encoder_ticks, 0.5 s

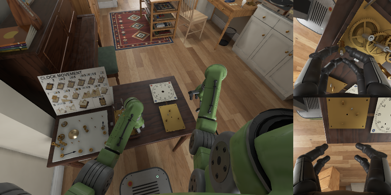R joints 30 -15 65 63 63 -152 33, 432 -399 208, 0 0 -100, 100 0 0, 69, tips 18 -43 147, 18 42 147, -18 42 147, -18 -42 146. L joints -33 -18 61 52 39 -117 -77, 410 -23 89, -1 0 -100, 86 51 -1, 12, tips 19 12 146, 18 -15 146, -18 -5 147, -18 8 146. Torso joints 803. Base. Camera 103 -17 858, 55 -12 -82, -21 -98 0
2387,1882,2791,2770,2768,322,2428,69,18,-43,147,18,42,147,-18,42,147,-18,-42,146,1667,1842,2744,2637,2497,720,1174,12,19,12,146,18,-15,146,-18,-5,147,-18,8,146,803,0,0,2048

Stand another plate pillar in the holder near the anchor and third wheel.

2387,1882,2792,2770,2768,322,2428,70,18,-43,146,18,43,147,-18,43,147,-18,-43,146,1667,1823,2793,2643,2527,667,1205,30,19,22,146,18,-24,146,-18,-21,147,-18,21,146,803,0,0,2048
